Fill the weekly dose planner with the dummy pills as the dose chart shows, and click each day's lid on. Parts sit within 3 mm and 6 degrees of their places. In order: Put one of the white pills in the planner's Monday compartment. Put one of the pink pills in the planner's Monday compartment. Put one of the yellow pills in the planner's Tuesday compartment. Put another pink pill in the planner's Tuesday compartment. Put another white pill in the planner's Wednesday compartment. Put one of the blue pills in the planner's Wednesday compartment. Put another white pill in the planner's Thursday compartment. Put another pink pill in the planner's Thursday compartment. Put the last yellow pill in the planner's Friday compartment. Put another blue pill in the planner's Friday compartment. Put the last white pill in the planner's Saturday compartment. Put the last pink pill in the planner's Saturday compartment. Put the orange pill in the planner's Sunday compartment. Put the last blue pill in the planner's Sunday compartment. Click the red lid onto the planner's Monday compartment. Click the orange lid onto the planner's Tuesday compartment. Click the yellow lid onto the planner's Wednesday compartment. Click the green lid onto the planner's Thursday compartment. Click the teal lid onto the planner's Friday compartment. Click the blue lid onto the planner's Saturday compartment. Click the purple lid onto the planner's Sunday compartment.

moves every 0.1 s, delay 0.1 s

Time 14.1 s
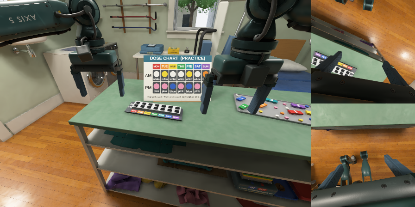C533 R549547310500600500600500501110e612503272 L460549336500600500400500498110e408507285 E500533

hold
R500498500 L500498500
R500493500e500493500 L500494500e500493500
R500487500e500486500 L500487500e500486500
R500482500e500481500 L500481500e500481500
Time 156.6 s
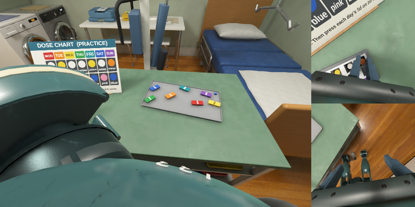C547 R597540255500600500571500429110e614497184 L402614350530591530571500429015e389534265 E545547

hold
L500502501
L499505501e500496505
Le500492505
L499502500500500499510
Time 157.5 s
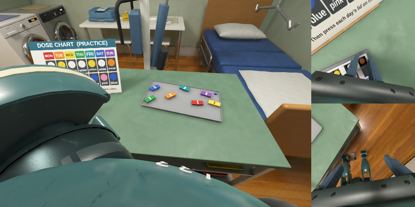C547 R597540255500600500571500429110e614496184 L401615350531590530570500429025e389533266 E545547

L508492501
L517486502500500500496
L529488504500500499496
L540495506500500499496
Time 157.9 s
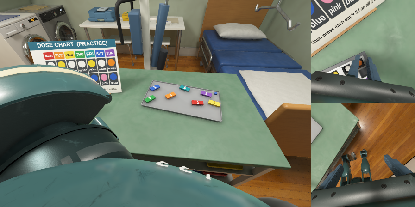C547 R597540255500600500571500429110e614496184 L407611351530591530571500430017e389529267 E545547

L548499507500501500496
L552500507500501500496
L554500507500500500497
L555500507500500499497e506490534
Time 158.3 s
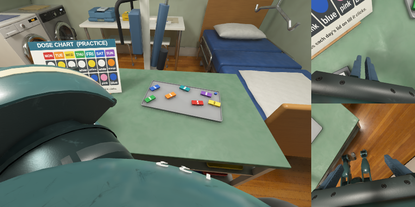C547 R597540255500600500571500429110e614496184 L428610354530591530570500429010e391522279 E545547

L555500507500500499497e507496535
L554499507e509502537
L554499507500500500497e509508537
L553500507e510513537
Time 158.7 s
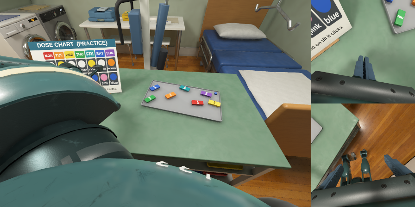C547 R597540255500600500571500429110e614496184 L451610358530591530570501429000e394522295 E545547

L553500507e513518538
L554500507499499499500
L554499508
L553500508
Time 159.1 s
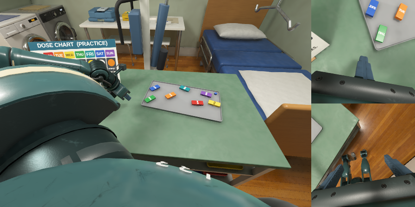C547 R597540255500600500571500429110e614497184 L475611361530591530571500429000e402530312 E545547

L553500507
L554500507
L554500508
L554499508
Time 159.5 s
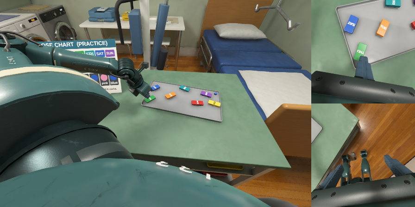C547 R597540255500600500571500429110e614497184 L498611365530591530571500429000e416539330 E545547

L553499507
L553500507
L553500507
L554500507e551508520
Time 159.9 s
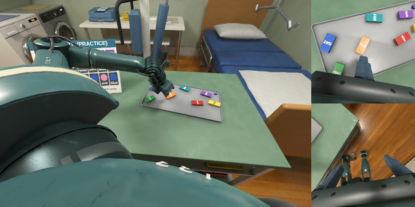C547 R597540255500600500571500429110e614496184 L522611368530591530571500429000e436546341 E545547

L554500508
L553499508
L553499507
L554500507
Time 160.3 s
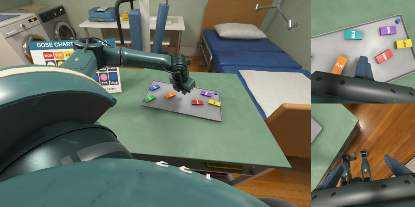C547 R597540255500600500571500429110e614496184 L545610372530591530571500430000e459548347 E545547

L554500508
L553500508
L550500507
L545501507
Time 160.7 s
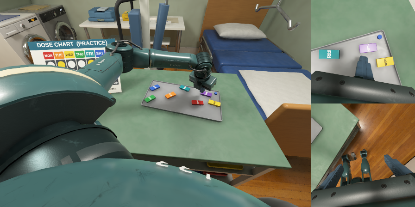C547 R597540255500600500571500429110e614496184 L569610375530591530571500430000e483550345 E545547

L535506506
L524511504
L511509502
L503503501
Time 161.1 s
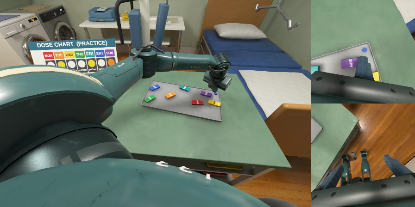C547 R597540255500600500571500429110e614496184 L583613377530591530571500430000e495552341 E545547

hold
hold
L510507513
L519513522500500501500
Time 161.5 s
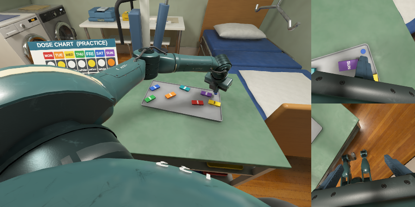C547 R597540255500600500571500429110e614496184 L584614380530591530571500429000e498553339 E545547

L514514515
L504511505
L499507501
L500504500
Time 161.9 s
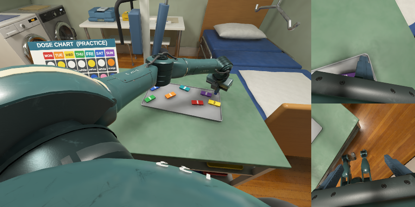C547 R597540255500600500571500429110e614496184 L588618384530591530571500429000e506555335 E545547

L499504497
L498504495
L498504493
L498504493
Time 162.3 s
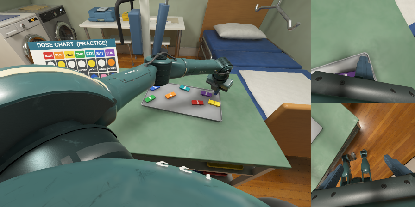C547 R597540255500600500571500429110e614496184 L588618382530590531571501429000e504555336 E545547

hold
L499502497
L499497498
L498491498500500500525
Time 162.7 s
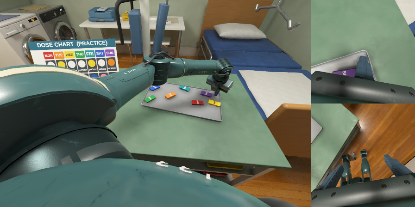C547 R597540255500600500571500429110e614496184 L587618381529591530571501429000e503554336 E545547

L491486492500500500500
L485487485
L488492489
hold
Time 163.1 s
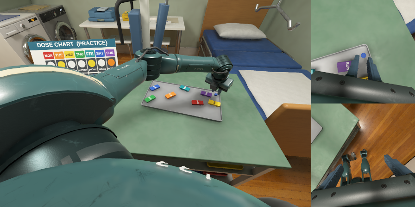C547 R597540255500600500571500429110e614496184 L583613377529591531571501429025e495552341 E545547

L500500499
hold
L500500499500501500496
L499500500501502499500
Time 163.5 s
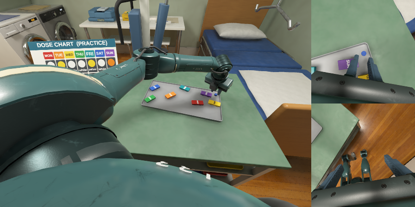C547 R597540255500600500571500429110e614496184 L583613376529591530570501429021e495552341 E545547

L498500500502505497500
L497500501504508496500
L496499501505511494500
L495499501505514492500
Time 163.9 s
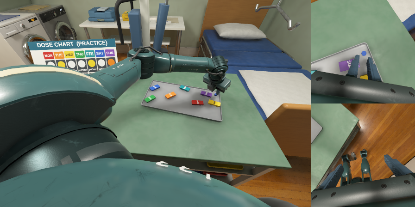C547 R597540255500600500571500429110e614496184 L581613377538587531562501422021e489553343 E545547

L494499500505515491500
L495499500505515491500
L495500500505516491500
L495499501504515491500e477502502
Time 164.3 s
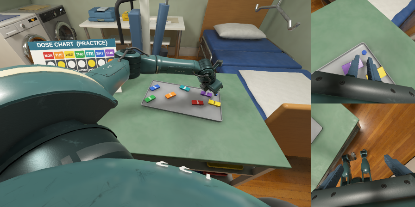C547 R597540255500600500571500429110e614496184 L579613377556579526542501409021e477555345 E545547

L495499501503513491500e482500502
L496499501502510493500e487501501
L497500500501507495500
L499500500500504497500
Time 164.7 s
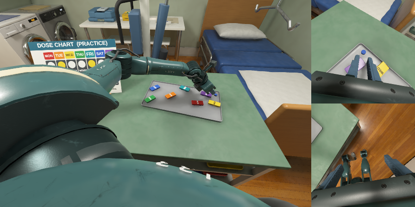C547 R597540255500600500571500429110e614497184 L577613377567571519527500404021e471556345 E545547

hold
L500500500500500500500
L500500500
L503501501
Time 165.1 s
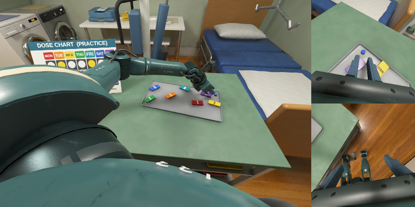C547 R597540255500600500571500429110e614497184 L577613377568571518526500403021e471556345 E545547

L517507505
L530513508501500501500
L525515506
L513513503
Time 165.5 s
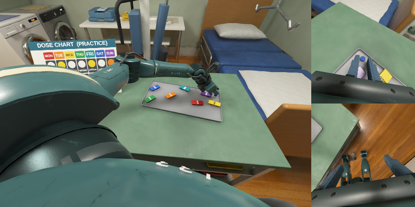C547 R597540255500600500571500429110e614496184 L586617379568571518526501403021e481559343 E545547

L504509502
L501505500
hold
L500501500
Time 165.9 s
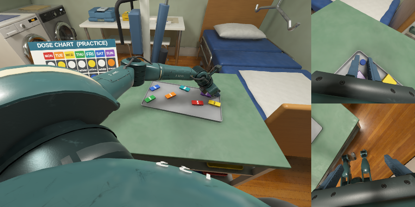C547 R597540255500600500571500429110e614496184 L587620380568571519526501403021e484561342 E545547

hold
L500500500500500500496
hold
L500500500500500500496
L500500500500500500496
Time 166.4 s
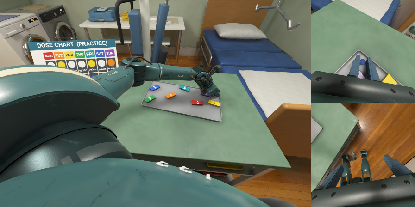C547 R597540255500600500571500429110e614496184 L587620380568571519526501403016e484561342 E545547

L500500500500500500496
hold
L500494500500500500496
L500483500500500500505
L493478499500499500500
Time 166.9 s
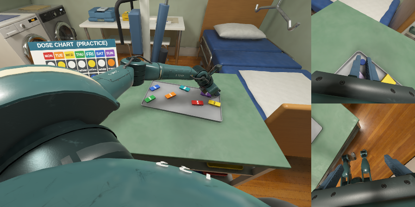C547 R597540255500600500571500429110e614496184 L587617380568571519526501403015e483559343 E545547

L481480496500498500500
L467486494499498501500
L456494492499497501500
L450499490499496501500
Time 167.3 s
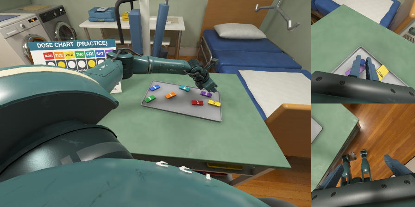C547 R597540255500600500571500429110e614497184 L574610377566572522530501405015e468555346 E545547

L447501489499496501500
L446500490499496502500
L445500490499496502500
L446501489499496501500
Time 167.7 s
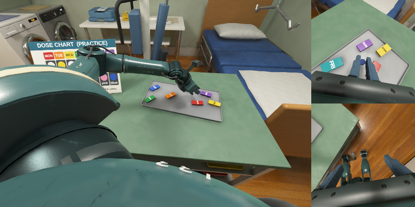C547 R597540255500600500571500429110e614497184 L551610373563573525536501407015e445551343 E545547

L446501489499496501500
L446501490499496502500
L446501490499496502500
L446501490499496501500
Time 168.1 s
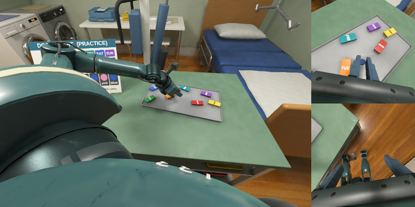C547 R597540255500600500571500429110e614497184 L527610368560575529542501409015e426545336 E545547

L445501490499496501500
L445501490499496501500
L446501490499496502500
L447501490499496502500e471476468
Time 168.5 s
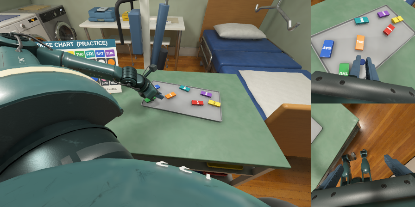C547 R597540255500600500571500429110e614497184 L503610363557576532548501412015e410534323 E545547

L447501490499495501500e473476465
L446500490499495501500e477474464
L446501490499496502500
L454501492499497501500
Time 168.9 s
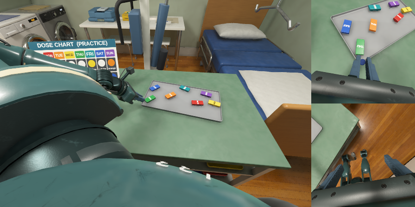C547 R597540255500600500571500429110e614497184 L480610359553577534554501416015e400523308 E545547

L467501494499497501500
L476501496e501480492
L478501496499498501500e502483493
L476500497500498501500e496493486
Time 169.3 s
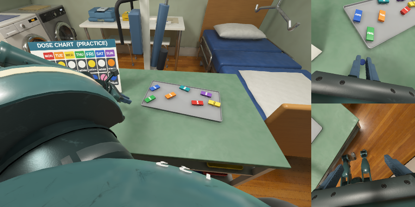C547 R597540255500600500571500429110e614497184 L467610356551578535557500418015e400513304 E545547

L470499497500498501500e485507470
L462499495500497501500e479516456
L456500492499497501500
L451500490499496502500
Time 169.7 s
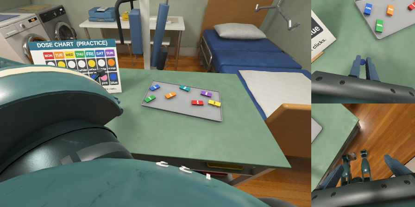C547 R597540255500600500571500429110e614496184 L451610353549579537560500420015e393518286 E545547

L447500490499496502500
L445500490499496501500
L445501490499496501500
L446501490499496502500e500506471
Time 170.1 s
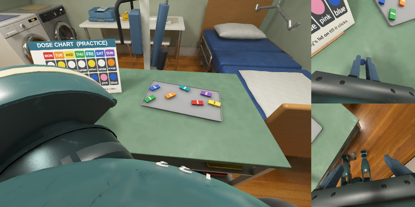C547 R597540255500600500571500429110e614496184 L428610348545580539565500424015e390525266 E545547

L447501490499496502500e502496484
L450501491499496501500e502490494
L455501492499496501500e502489499
L466506494499497501500e501493503
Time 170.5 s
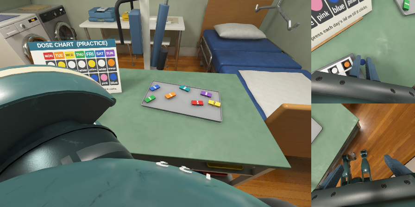C547 R597540255500600500571500429110e614497184 L407611344542581540570500428015e391523261 E545547

L478509496499498501500e500499505
L489506499e500499502
Le500499501
hold
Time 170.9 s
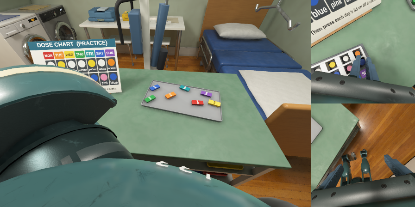C547 R597540255500600500571500429110e614496184 L401613343541582541571500429015e390522263 E545547

hold
L501502501
L501504501
hold
L500502500500500500510
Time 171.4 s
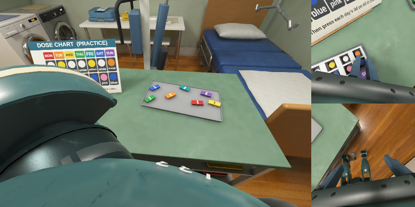C547 R597540255500600500571500429110e614496184 L401614343541582540571500429015e390523263 E545547

hold
hold
hold
L501499500500501500540
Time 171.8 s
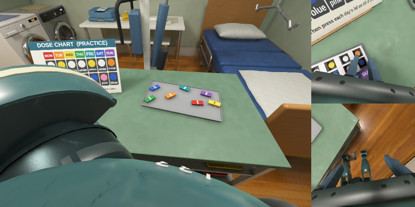C547 R597540255500600500571500429110e614496184 L401614343541582540571500429025e390523263 E545547

L508492501500504500540
L517486502499507500537
L529490503499512501500
L539497505499517501500
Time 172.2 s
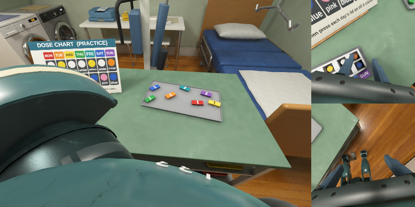C547 R597540255500600500571500429110e614496184 L406610344543582537565500424056e391520266 E545547

L547500506499521501500
L551500506500523501500
L553500506500524501500
L554500506500524501500
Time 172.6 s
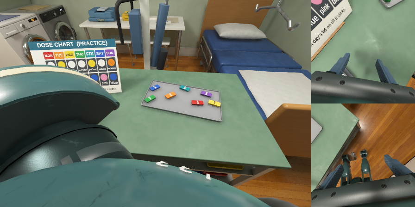C547 R597540255500600500571500429110e614496184 L427610347551584521538500407070e391519279 E545547

L554500506500524502500
L553500506499523502500
L553500506500523501500
L553500506500524501500
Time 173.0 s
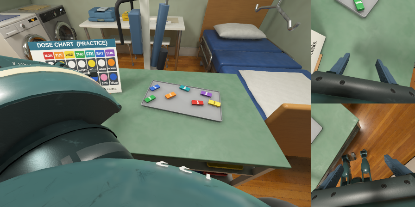C547 R597540255500600500571500429110e614496184 L450610350552585501502500400070e395521297 E545547

L553500506500524501500
L553500506501523501500
L553499506501523501500
L553499506501524502500
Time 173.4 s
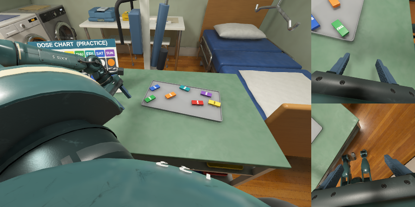C547 R597540255500600500571500429110e614496184 L473610352548586483467500406070e404529316 E545547

L554500506501524502500
L553500507501523501500
L553500507502523501500
L553500506502523501500e551521534
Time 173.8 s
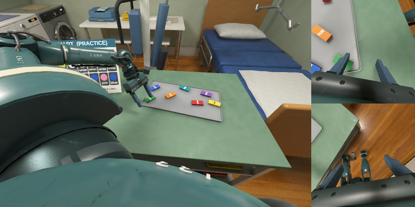C547 R597540255500600500571500429110e614496184 L496610356537588468435499424070e421542333 E545547

L554500506502523501500e556517530
L554499507502524500500e561518525
L553500506502524501500e565514520
L553501506502523501500
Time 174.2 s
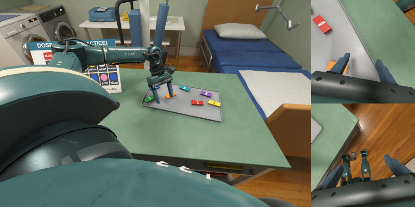C547 R597540255500600500571500429110e614497184 L520610359522589459413500452070e448549345 E545547

L554500506502523500500
L553501506502523500500
L550501506503522500500
L545501505503520500500
